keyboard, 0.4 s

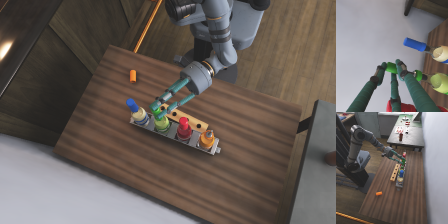R -95 689 227, -78 -2 -63, -56 49 67, 33. Camera 984, -8 95 30, 100 8 0

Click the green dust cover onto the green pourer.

> f31 x11
